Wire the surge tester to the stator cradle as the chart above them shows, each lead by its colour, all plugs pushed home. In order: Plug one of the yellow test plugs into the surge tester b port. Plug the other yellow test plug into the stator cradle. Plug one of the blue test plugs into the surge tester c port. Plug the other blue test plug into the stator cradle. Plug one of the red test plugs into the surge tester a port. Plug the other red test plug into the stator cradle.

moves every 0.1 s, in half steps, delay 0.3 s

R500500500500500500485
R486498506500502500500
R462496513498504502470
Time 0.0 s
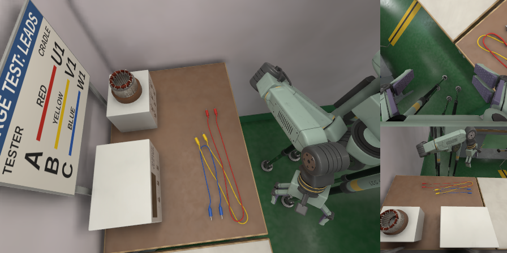C565 R574666256507591460419528551120e562645364

R435494522496512508500
R417494529494524514466
R407494533491534520500
R407494537489540526469
R409496539491542530500
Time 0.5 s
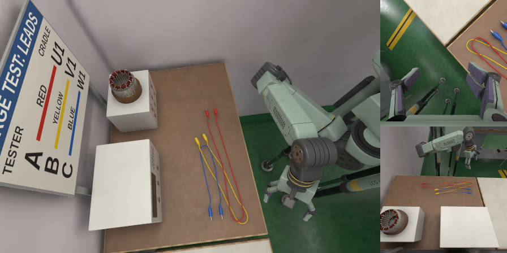C565 R564666260500591458422527556096e565647367

R413496541493542530472
R410498543493542530500
R414500547495540530485
R414500551499540532500
R420500551501540530500
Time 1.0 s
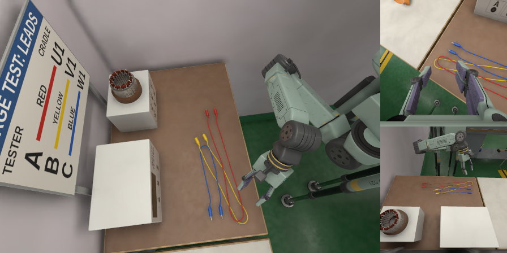C565 R539664270464583457442516580050e577649377

R420504553501538530500e518496509
R422506555503536530500e508504504
R426506558503532526500e506504502
R434506554503524518500
R449506542504514512500
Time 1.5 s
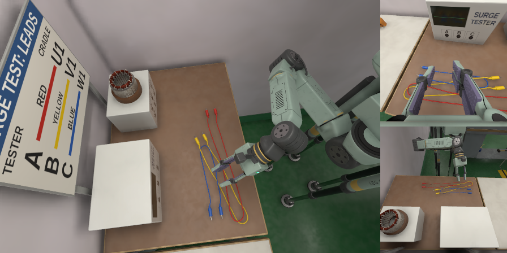C565 R516665284431568475471505596040e584648382

R463506531
R479504519500502502500
R492500508
hold
hold
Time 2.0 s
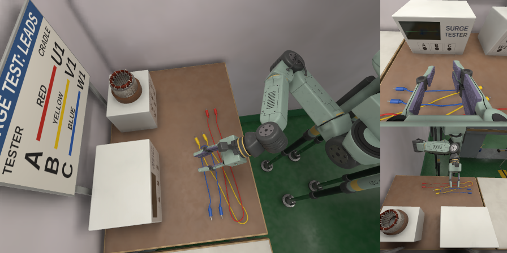C565 R502667296420559488485500599040e586651383

hold
B495501500
B484504500
B468509500
B456512500
B449514500
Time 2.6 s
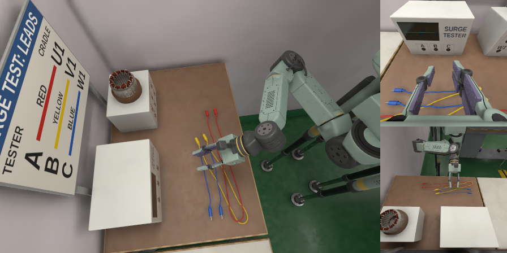C565 R502667296420559488485500599040e587651384

B448514500
B454512500
B465509500
B480505500
hold
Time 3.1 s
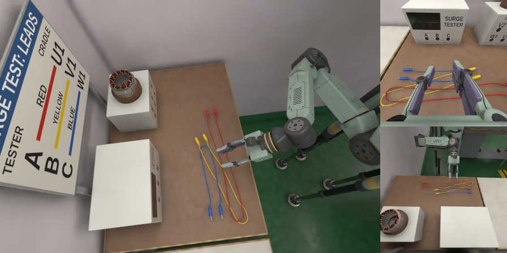C565 R526667299420559488485500599040e611651386

hold
hold
hold
hold
hold
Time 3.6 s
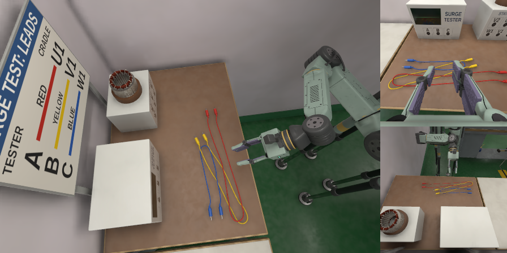C565 R536667300420559488485500599040e621651388

R476506505502508500500
R452510508506516500500
R440516512510532498500
R439516516514550496500
R439514516518558497500
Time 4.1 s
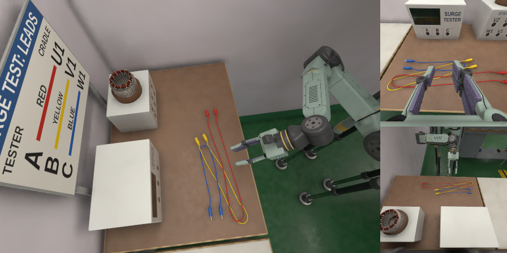C565 R534667301420559490488500599040e619651387

R441516516518560495500
R445518518516560493500
R447518520516560491500
R447522520514560488500e434472388
R451526520512560488500e442478384
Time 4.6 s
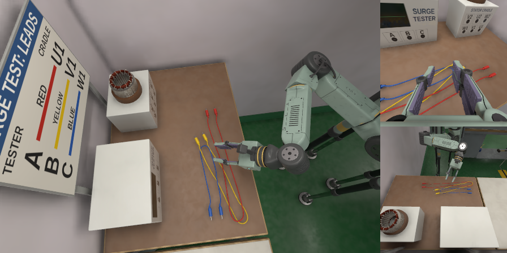C565 R517672304427560532530487595040e598640368

R455526522512560486500e450490382
R457532525511558484500e456498376
R465538527508548488500e465514397
R471544531504538492500e475526421
R483542529502522496500e485524459
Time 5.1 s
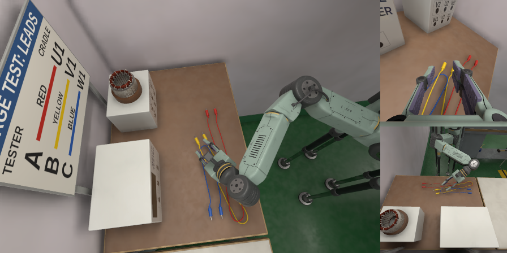C565 R503678310464560571573470562040e580635338

R493534522
R500520512
hold
hold
R500500500
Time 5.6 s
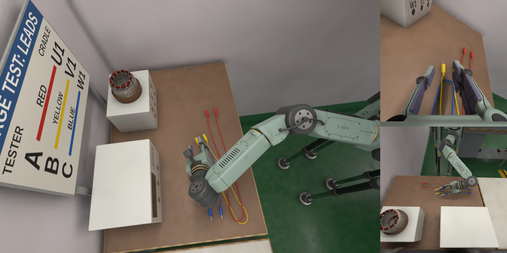C565 R497689317491558581585462537040e575640321

R500500502500500498487
R502506506
R502516510500500500483
R502520514
R504520514498502500491
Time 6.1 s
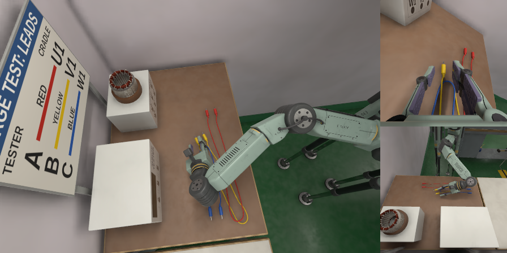C565 R497689318491558581584462538037e575640322

R504520514
R502518510500500500500
R502512506
R502508504
hold
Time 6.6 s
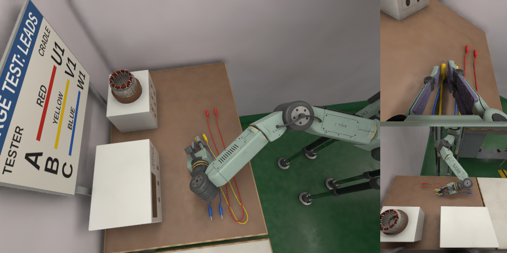C565 R498695322491559580585462537018e575642325

hold
R500504502500500498482
hold
hold
hold
hold
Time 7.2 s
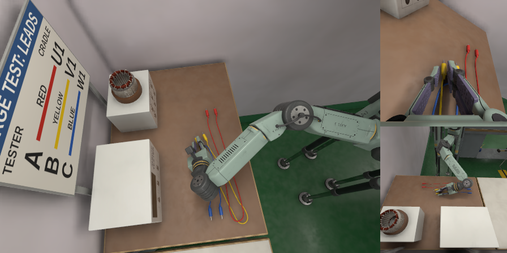C565 R498696322490559580585462538016e575643325

hold
hold
hold
R500480498
R498456492500496502500
R497442476498480504500
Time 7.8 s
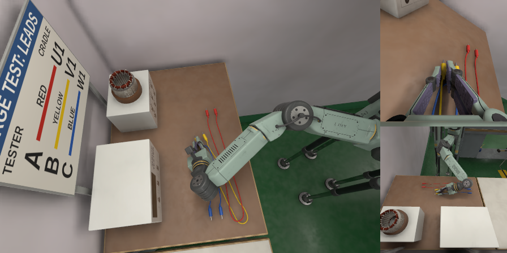C565 R498696322491559581584461537012e575643325

R495444460496462506500
R494456450494452508500
R490468444492446508500
R488484442492444508500
R488492438492444508500e520504557
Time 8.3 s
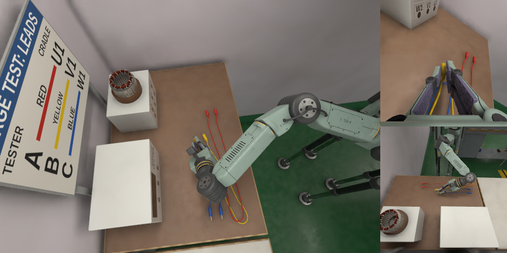C565 R497686317478559577579464550012e578634329

R486500435490442506500e514534565
R480504437490442504500e512544562
R474508439490442504500
R472512443488442504500
R464518447488444502500
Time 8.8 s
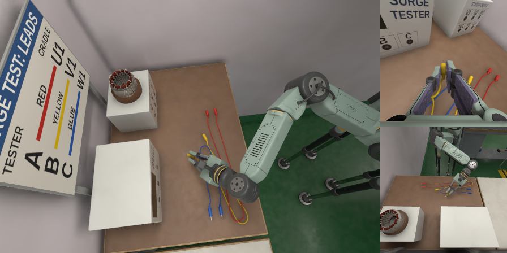C565 R494681301439562550544474586012e584631343

R454522454488450502500
R443524464492466500500
R437520474496482500500
R447512484
R462508495
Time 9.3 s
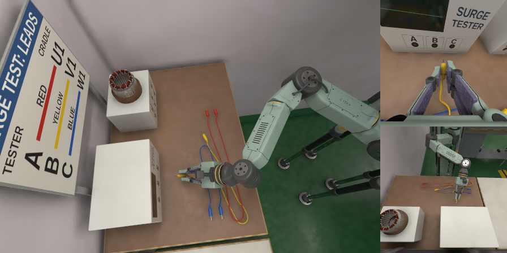C565 R486684285423563507496484599012e587640353

R480504499
hold
hold
hold
R492502502
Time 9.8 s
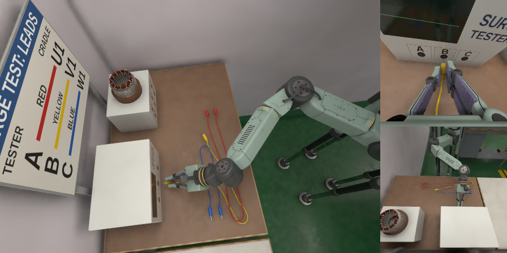C565 R474687281422563500488485598011e582645348

R486502502
R486502500
R490500500
R488500500
R486500500
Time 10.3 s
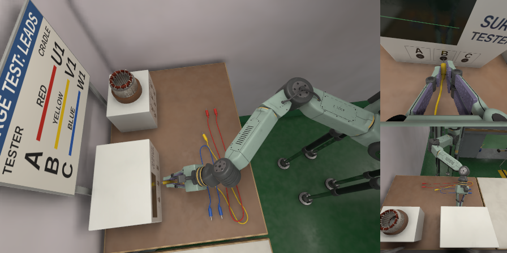C565 R472687281422563500488486598011e582645347

R486500500500500502500
R482502499
R484500499
R484500499
R484500499
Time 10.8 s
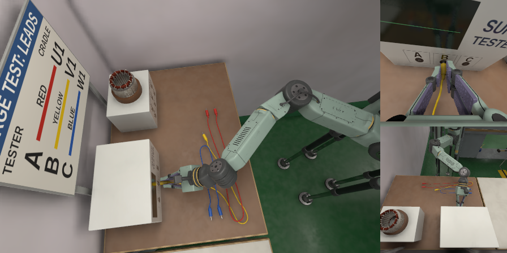C565 R469687281422563500488486598011e581646345

hold
hold
R496500502
R500500502
R502500502
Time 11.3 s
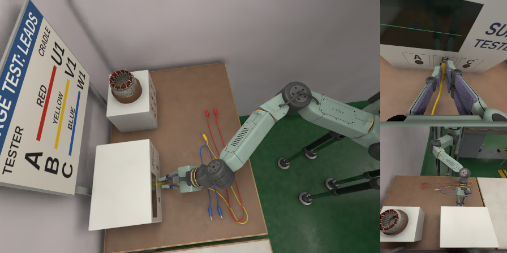C565 R468687280423563500488486598011e580646344

hold
R502500502
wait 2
R502500502500502498510
hold
R502500500500500500500
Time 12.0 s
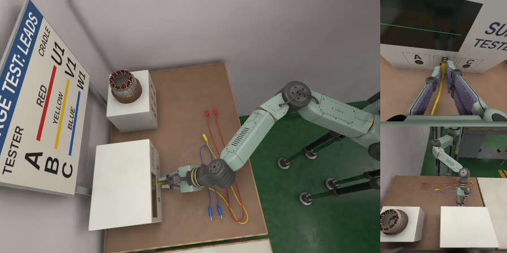C565 R468687281422562499488486598011e580646344

hold
hold
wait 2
R520484505500500500503
R542468511500504500507
R555458524504518500500
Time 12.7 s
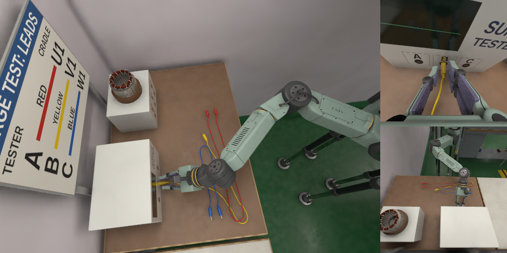C565 R468688281422563500488486598022e580646345

R561460534506534498504e514452502
R557470538508546498500e505450480
R551480544510556498503
R544488546510560496500
R544494550510562494504
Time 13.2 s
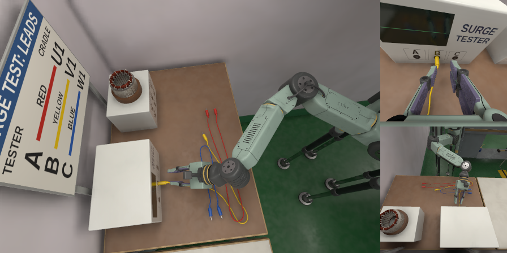C565 R479680285423562511501484599032e584639349

R542498551510560492500
R542504551510560492500
R540512551510560492500
R538518551508560492500
R536524551508560490500e482518453
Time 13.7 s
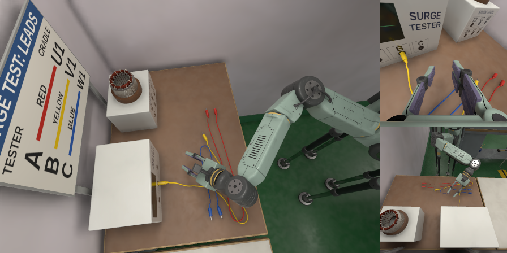C565 R492677298442562553549475583038e581632338

R534528549506558490500e486504449
R530532547504546492500e493494464
R524536545502532494500e499494484
R517532535502516498500e502500504
R511526522
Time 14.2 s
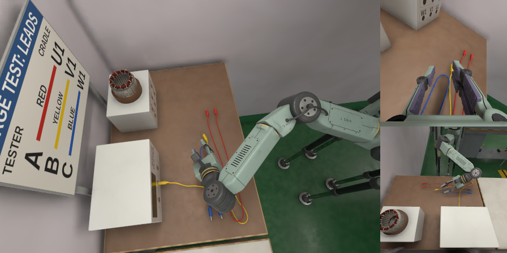C565 R501682312483560578582465545038e577635326

R506516512
hold
hold
hold
hold
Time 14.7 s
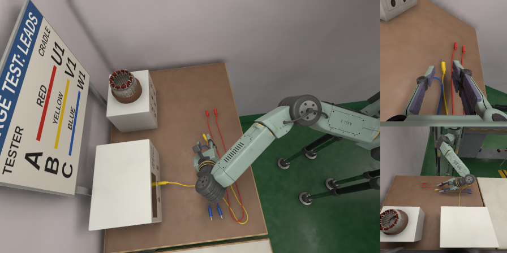C565 R506689321497559581587462531039e577635326

hold
R498500500
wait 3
R502506508500496500489
R502512514500492500485
R503518518500490500500
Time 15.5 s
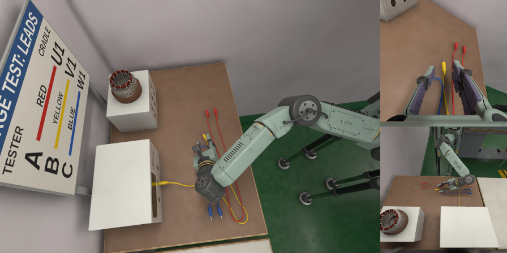C565 R505689321497559581587462531039e577635326

R503522520498488498484
R503522518
R502518512500498500500
R502514508
R502510506
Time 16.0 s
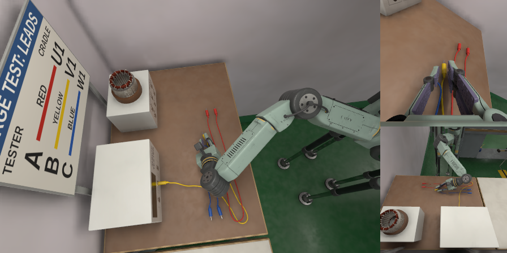C565 R506694325490560580584462539018e579635332

hold
hold
R500506504500500498482
hold
hold
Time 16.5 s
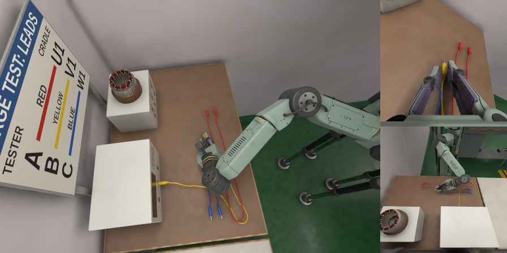C565 R506696326489559580584463539018e579635333

hold
R500504502
hold
hold
hold
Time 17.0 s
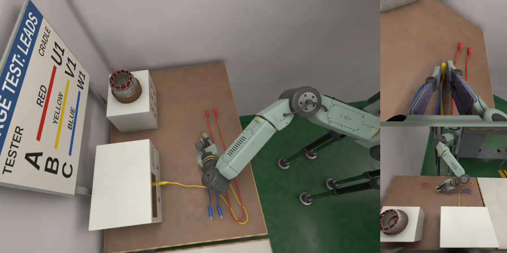C565 R507696326490559580584462539012e579635334

R498480508
R493456518500496502500
R485440538498482502500
R478442559498466500500
R472458573500452500500e559460588
R468474571500444502500e564496610
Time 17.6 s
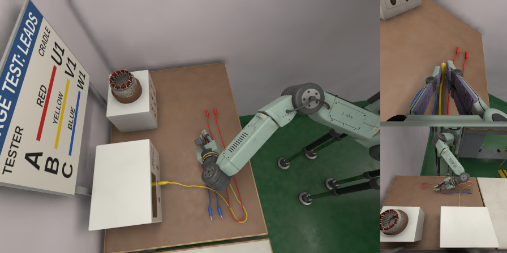C565 R505690329487559579583462541011e580633335

R466488569498442502500e566530620
R464494571498440502500e570556620
R460498571498440502500e574558607
R456504569498440502500e575544587
R452508562498440502500
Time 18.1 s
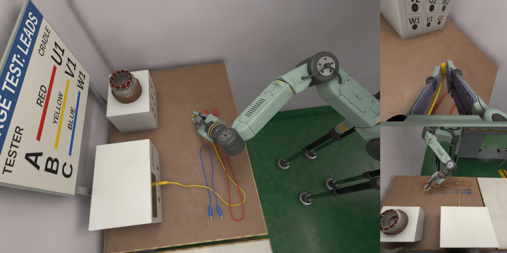C565 R497682348453560564555463575011e595628359

R446514558498440502500
R436518552496444502500
R427520542496452502500
R421520529498470502500
R423518515500486504500
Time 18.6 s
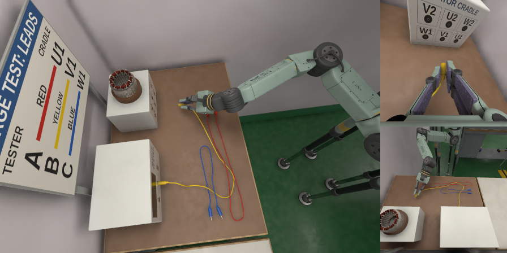C565 R484683365426561528507465593011e612640380

R438514502
R458508499
R478504497
hold
hold
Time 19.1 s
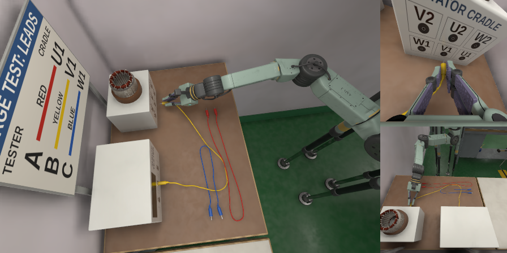C565 R465687370421560512488466593011e604649376

hold
hold
hold
hold
R494500500
R488500500500502500500
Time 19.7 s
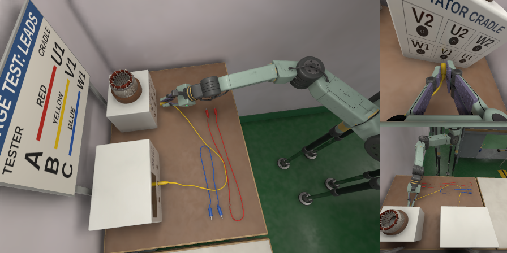C565 R463688370421560512489466593011e601650374

R486500500
R488500500
R488500498
R488500498
R486500498
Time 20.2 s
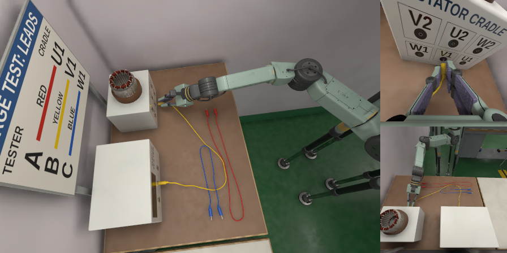C565 R461688370421560513490466593011e599651373

R482502497
R484502497
R484500495
R484500495
hold
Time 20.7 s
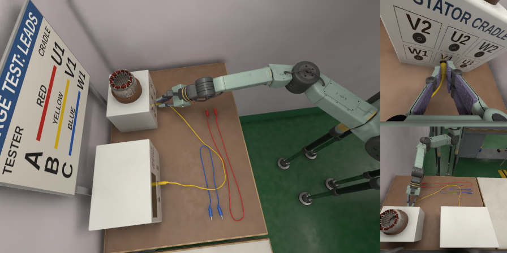C565 R459688369422561513490466594011e597651370

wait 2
R496500498
R500500500
R502500500
R502500500
hold
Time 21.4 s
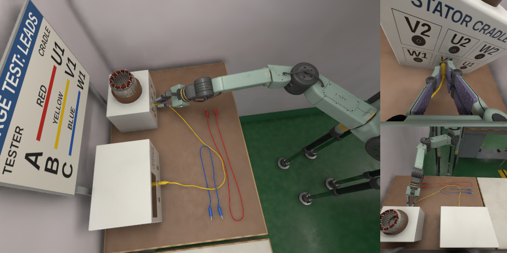C565 R457688369422560514490466593011e596651369

hold
R502500500500500498510
hold
R502500500500500500500
hold
hold
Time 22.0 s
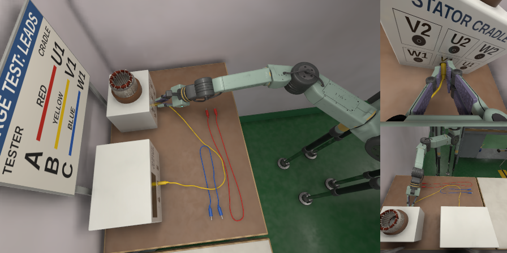C565 R457688369421560513490466593012e596652369

hold
R522486495500500500503
R547470482500500500505
R566458454500496500500
R573460424500490500503
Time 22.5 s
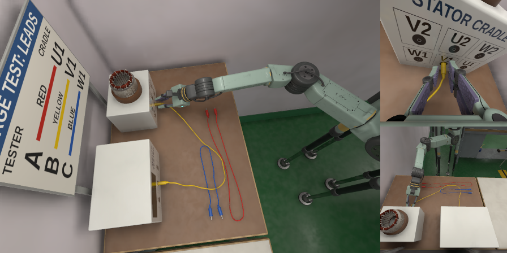C565 R458688369421560513490466593021e596651369

R571472406500478498500
R563482404500464498503e547478528
R553488406500454500500
R549490406500448500503
R545494407500446500500
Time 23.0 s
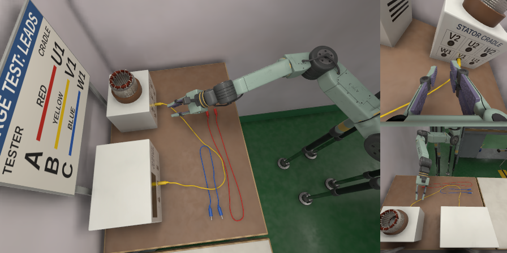C565 R476678352420560504479465591030e609643379

R545498405500446500500
R543500405500446500500
R543500405500446500505
R541502405500446500500
R541504403500446502500
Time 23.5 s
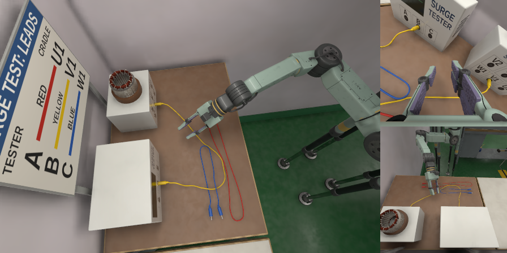C565 R490677327426560468440464571035e616645384

R539506403500446502500
R539510401500446500500
R539512403498446500500
R537514403498446500500
R537518399500452502500
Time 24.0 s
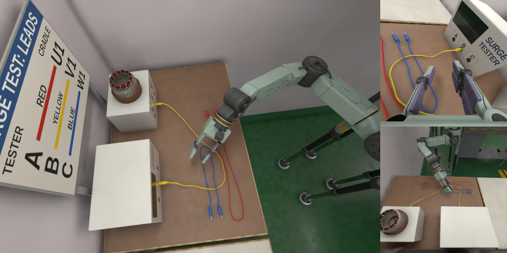C565 R501678301450560437414463534040e611658383

R535524399500460502500
R529530405500474500500
R519532419500488500500
R510532440
R501524466
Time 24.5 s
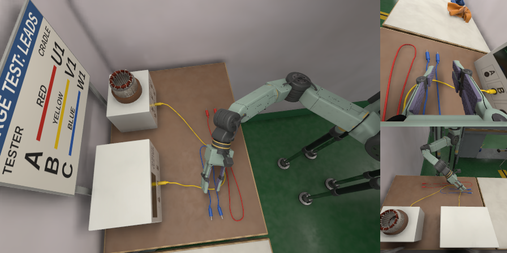C565 R511683274480559422408462495040e598668372

R499514484
hold
hold
hold
hold
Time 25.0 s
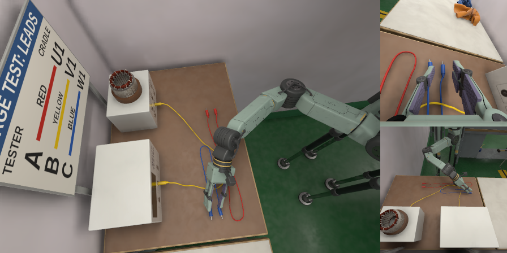C565 R513689263482559421408462492040e593671366

R498508496500498498487
R496516492500496498483
R494522488500496500500
R494522488500496500483
R492520490
R494516492
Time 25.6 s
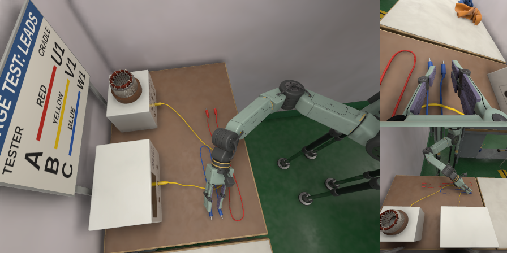C565 R512691262484559421408463491031e592672365

R496512492
R498508496
hold
hold
R498506498
